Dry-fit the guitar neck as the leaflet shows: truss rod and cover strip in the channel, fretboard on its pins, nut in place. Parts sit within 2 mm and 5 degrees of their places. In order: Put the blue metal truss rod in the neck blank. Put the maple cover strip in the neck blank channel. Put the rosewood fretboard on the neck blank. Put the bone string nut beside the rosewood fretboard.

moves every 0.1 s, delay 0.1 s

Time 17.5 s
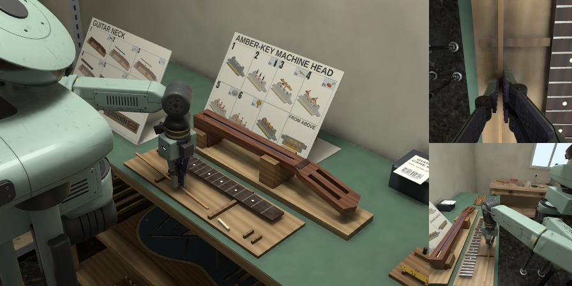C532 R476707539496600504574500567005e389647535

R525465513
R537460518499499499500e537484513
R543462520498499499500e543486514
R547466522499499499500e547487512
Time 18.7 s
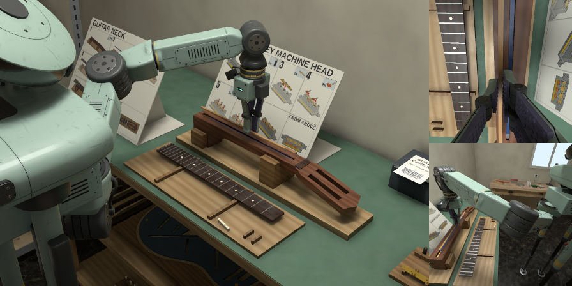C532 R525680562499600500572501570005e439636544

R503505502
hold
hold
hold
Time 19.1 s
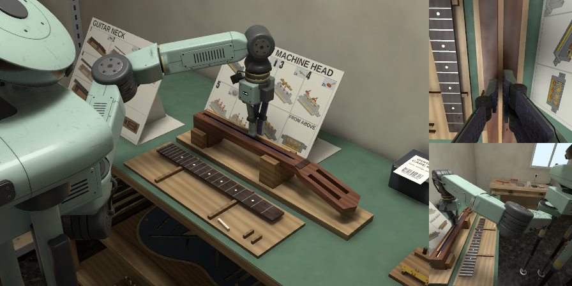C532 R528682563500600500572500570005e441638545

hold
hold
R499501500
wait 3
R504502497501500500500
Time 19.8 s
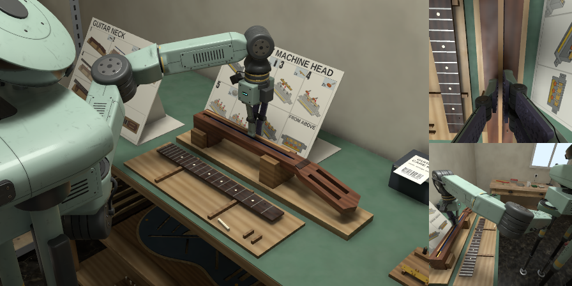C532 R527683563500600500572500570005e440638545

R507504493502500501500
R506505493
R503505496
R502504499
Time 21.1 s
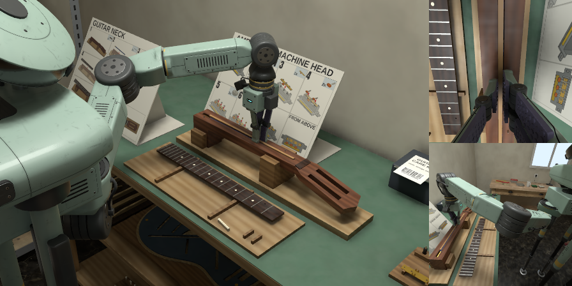C532 R530686561499600501572500570005e442639545

R500500500
hold
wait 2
R500500500500500500540
R501501500500500500540
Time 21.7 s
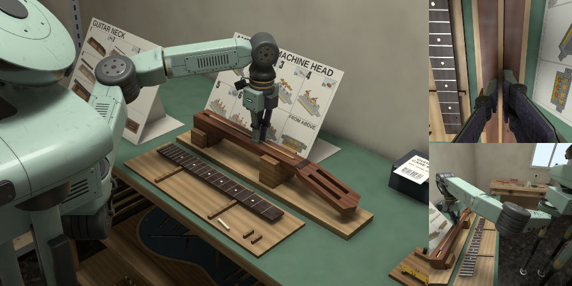C532 R530686561499600501572500570005e443639545

R501501499500500500540
R501501499500500500540
R501502500500500500540
R500502500500500500540
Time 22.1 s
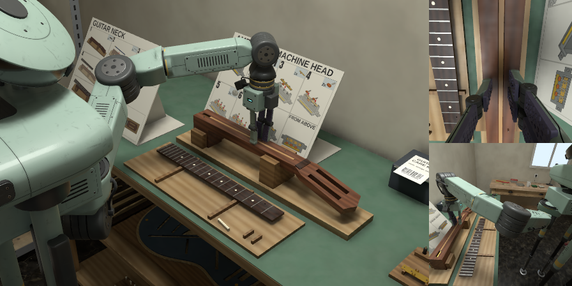C532 R530685560499600501572500570027e443638545

R500502500500500500535
R500502501
hold
hold
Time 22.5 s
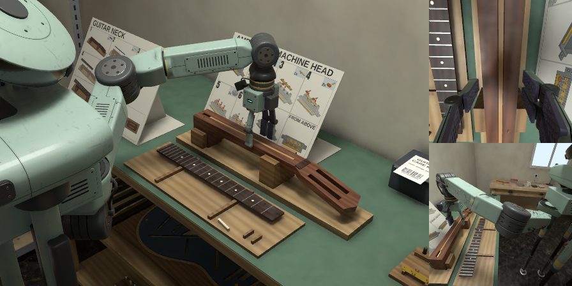C532 R530686560499600501572500570060e442639545

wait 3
R500499500
R499495499
R495486496
R486480490
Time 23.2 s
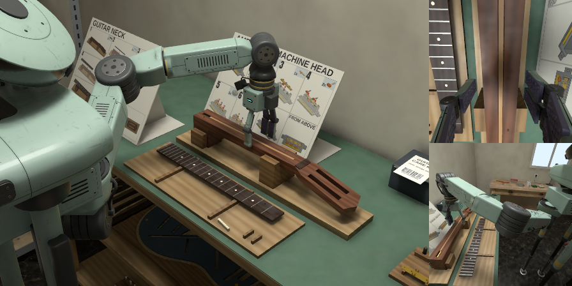C532 R530685560499600501572500570067e442638545

R469480478
R455490469500501500500
R450506466
R457522471
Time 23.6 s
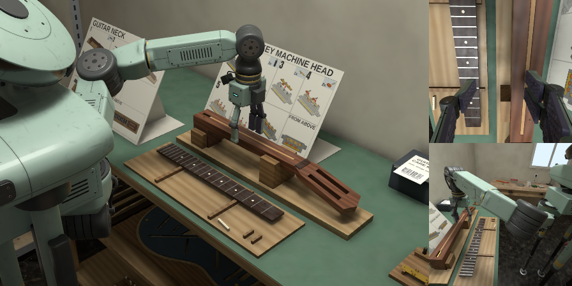C532 R521678554500600501572499570067e430633543

R470535482498500500500e466517502
R483537492e480521505
R492529498
R497517500
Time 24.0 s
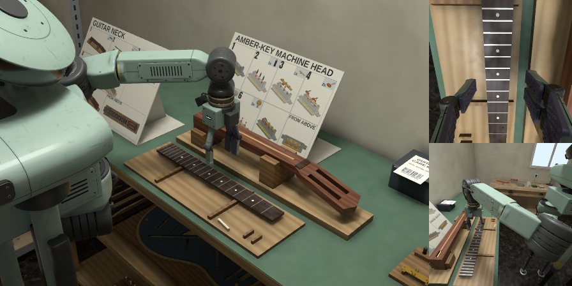C532 R504691543500600501572499569067e414638543

R499508500
hold
hold
R500513500
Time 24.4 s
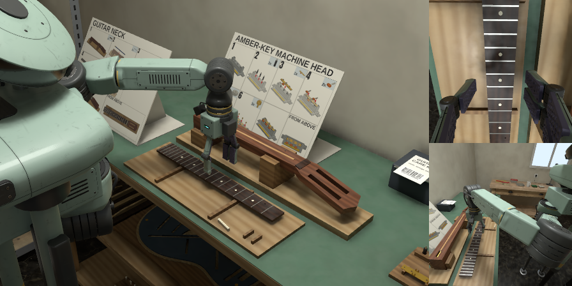C532 R504695543500600500572500569067e413640543

R500526500
R500526500
R500518500
R500511500
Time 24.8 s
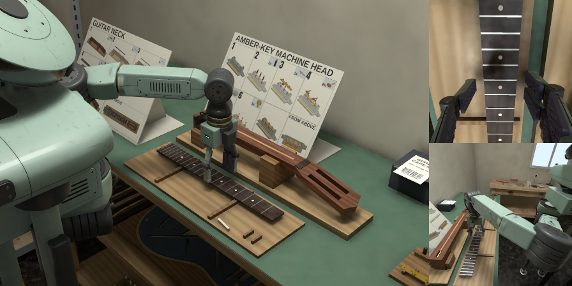C532 R504703543500600500572500569067e413644544

R500505500
R500502500
hold
hold
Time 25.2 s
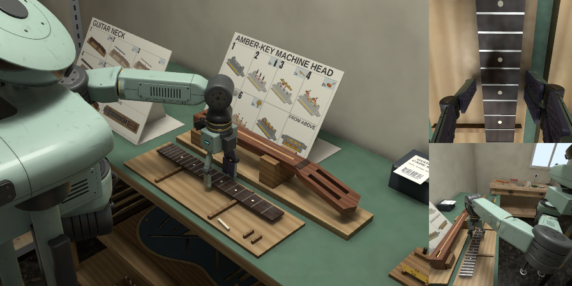C532 R504707543500600500572500569067e413645545

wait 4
R499499501
hold
R500500500
hold
R500500500500500500460
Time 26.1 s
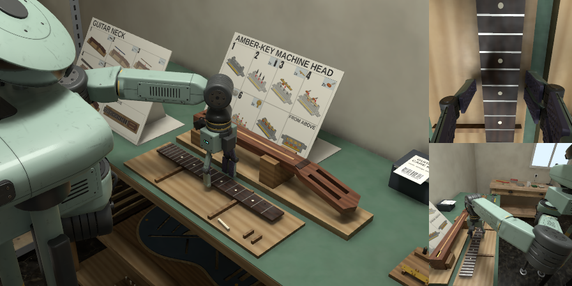C532 R503706544500600500572500569067e413645545

R500500500500500500460
R500500500500500500460
R500500500500500500460
R500500500500500500460
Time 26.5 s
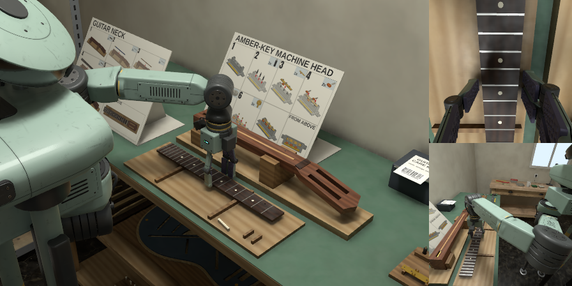C532 R504706543500600500572500569056e413645545

R500500500500500500490
R500500500500500500490
R500500500500500500490
R500495500
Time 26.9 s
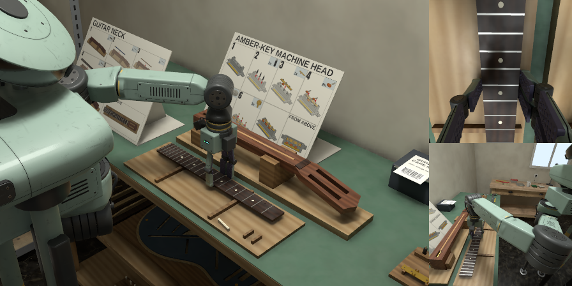C532 R504706543500600500572500569051e413645545

R500485501
R500469504
R500454508
R503448517e508482495
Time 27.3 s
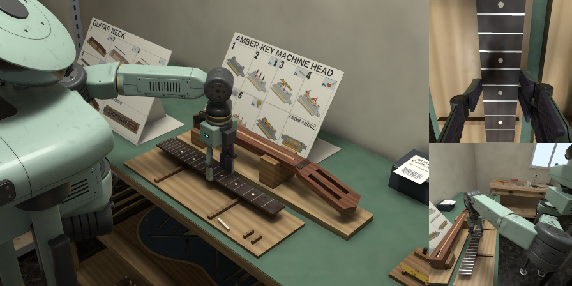C532 R503702544500600500572500569050e413642544

R509449527e516485497
R516459536e525488500
R523474544e534494503
R525493544501499500500
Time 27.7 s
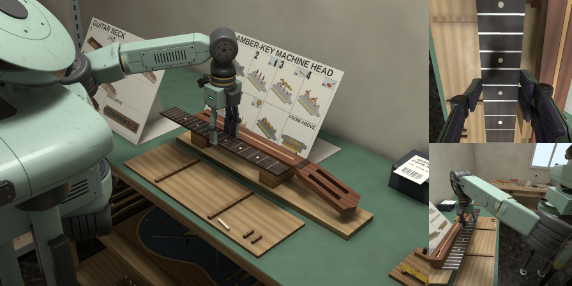C532 R506680553500600499572500569050e419635542

R523509538
R517515528
R510514518
R504509509
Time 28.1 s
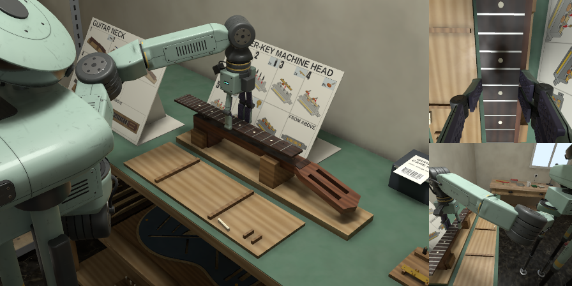C532 R516679571500600499572501569050e432637545

R501505504
hold
hold
hold
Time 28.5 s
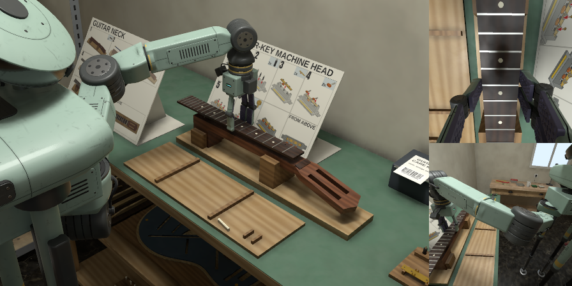C532 R517682574500600500572500570050e433639545

R500502500
R501505499
R501505499500500501500
R500504500
R500503500
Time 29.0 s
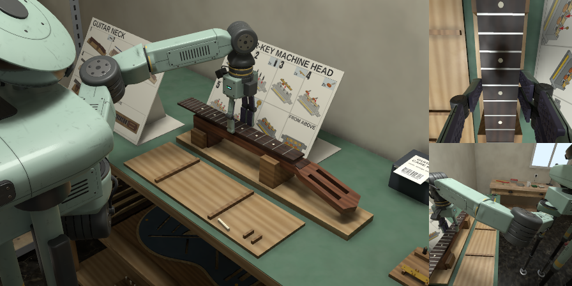C532 R518683573500600500572500570050e433639546

R500503500
R500503500
R500503500
hold
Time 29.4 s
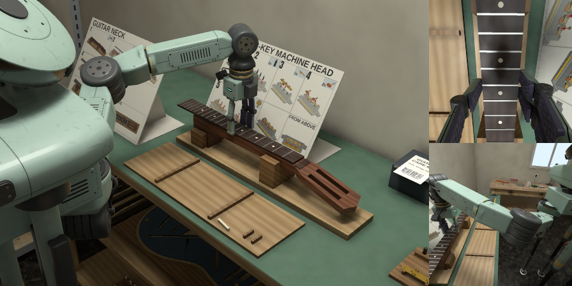C532 R518685574499600500572500570050e433640546

hold
R500501500500500500515
R500500500
hold
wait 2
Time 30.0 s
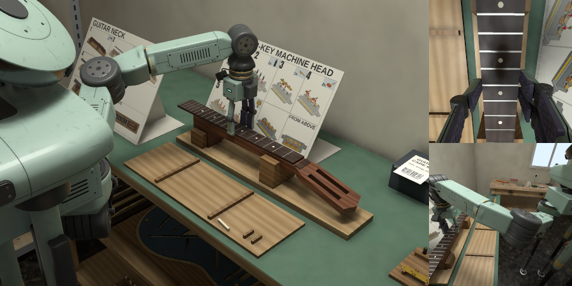C532 R518685574500600500572500570050e433640546

hold
hold
hold
hold
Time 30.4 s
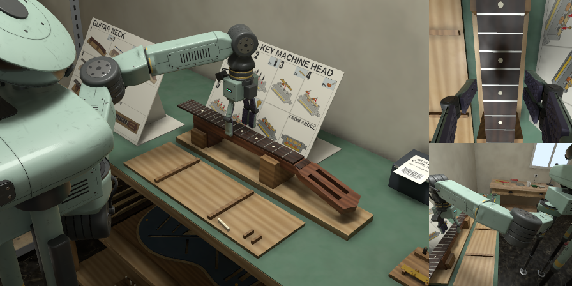C532 R518685574500600500572500570066e433640546

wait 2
R500499500
R499494498
R498486494
R495481481500501500500
R492483463500503500500
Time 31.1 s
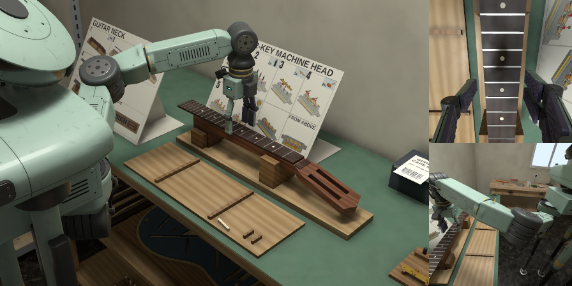C532 R517683573500600500572500570066e433638545

R489490449500504500500
R488499442500504500500
R488508442499504500500e482499498
R489514443499504500500
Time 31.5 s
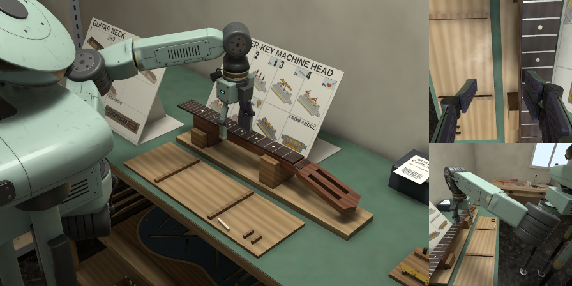C532 R513678552500600501575499566066e425633542

R491519443499503500500
R492523442498504501500
R493526444498504501500e502508504
R493528446499503500500e509521510
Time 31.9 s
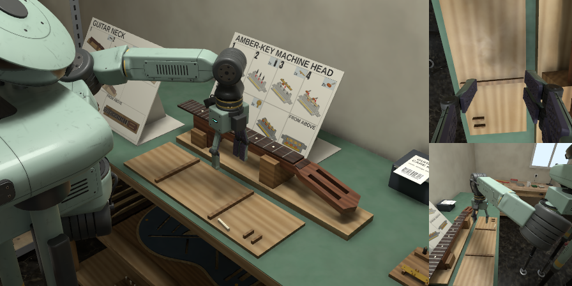C532 R509685528500600501579499561066e420633542

R495527450499503500500e513519510
R496525457499503500500e514510506
R497519468
R499513478499501500500
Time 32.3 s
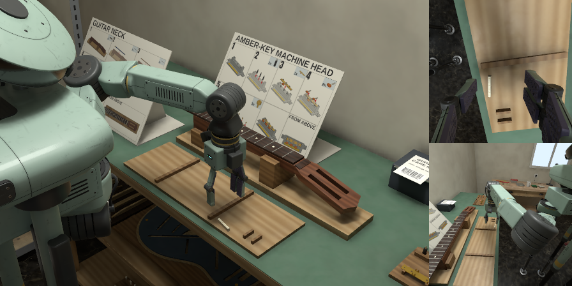C532 R507695509500600501581499558066e425639545

R500507488
R500503495
hold
hold
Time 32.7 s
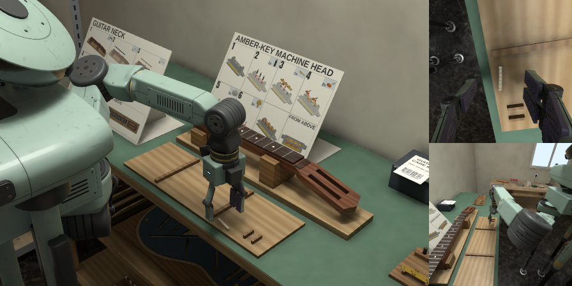C532 R506700501500600501582500557066e428639545

hold
R501509500499501500460
R501518499499502500460
R501518499500502500460
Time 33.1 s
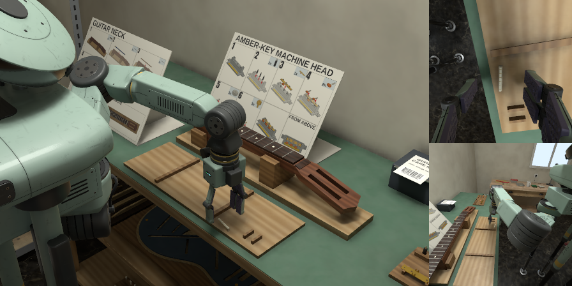C532 R506702501500600500582500557065e428640545

R501512500500501500462
R500507500
R500505500
hold
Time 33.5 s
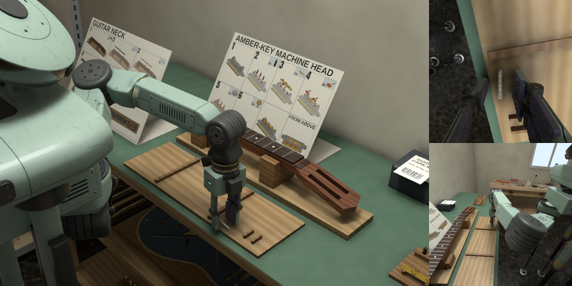C532 R507708501500600499583501555030e429642546

hold
hold
R500500500500500500478
hold
hold
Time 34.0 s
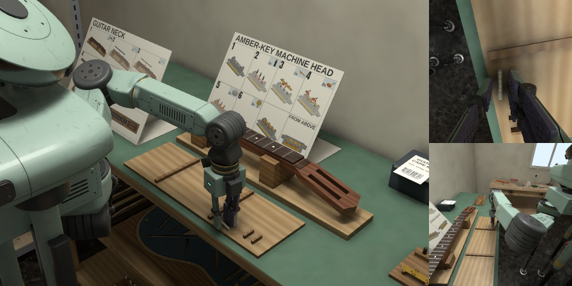C532 R507708501500600499583501555021e429642547

hold
hold
hold
hold
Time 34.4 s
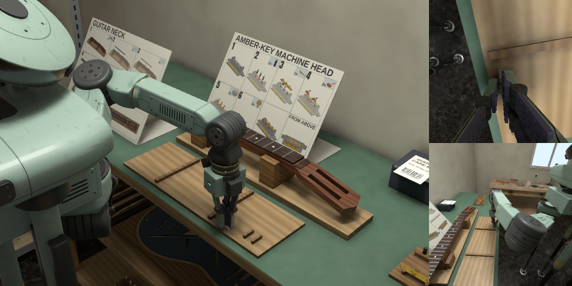C532 R507708501500600499583501555005e429642547

hold
R501495501500501500500
R503486502500502500500
R509477506500507500500
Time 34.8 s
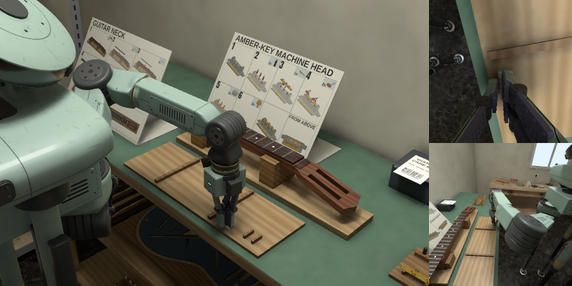C532 R507708501500600499584501555005e429642546

R517470512500514500500e511498500
R525468518500520500500e517501501
R529469521500524500500e521502501
R530473521501525500500e525502500
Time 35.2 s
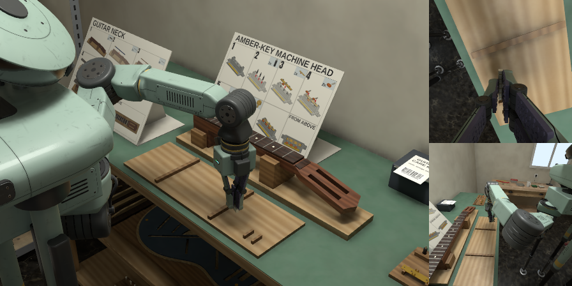C532 R514695506500600499593500538005e433641546

R532475522501526499500
R533477522501527499500
R534479523501527500500
R534482523501527500500
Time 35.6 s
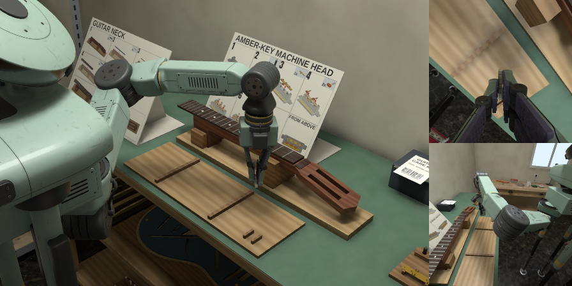C532 R527684515500600499600500500005e444642546

R533485523500528499500
R533490524500528499500
R534496524501527499500
R532502522501525499500e524496491
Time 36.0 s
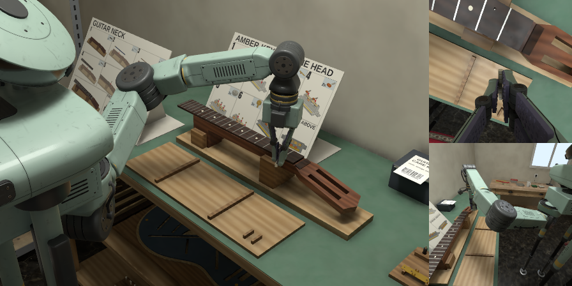C532 R542677525499600498591500459005e458643544

R527506519501522499500e520494491
R520508515501516499500e513502495
R513509511501511499500
R507507506501506499500
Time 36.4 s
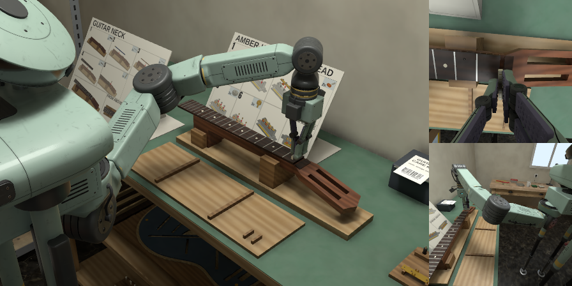C532 R553679533499600499574500432005e467643540

hold
R501500500
hold
hold
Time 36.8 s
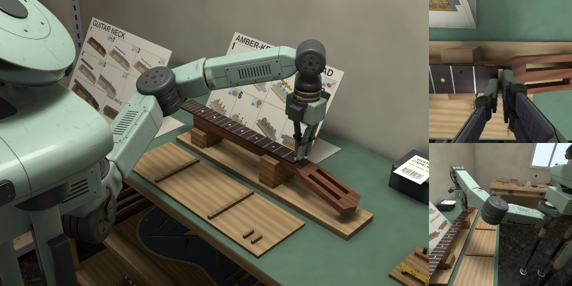C532 R555681535500600500570500429005e468644540

R500503499
R501506499
R501507500
R500505501
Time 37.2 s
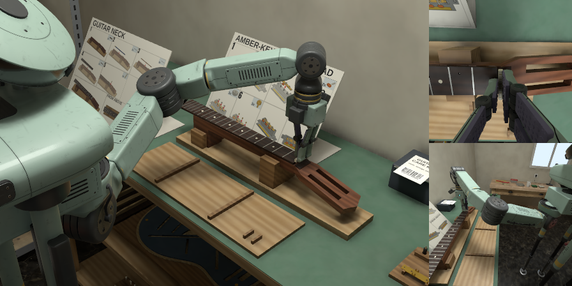C532 R555682535500600500570500429005e468644541

R499503501
R498502501
R499503501
R500503501
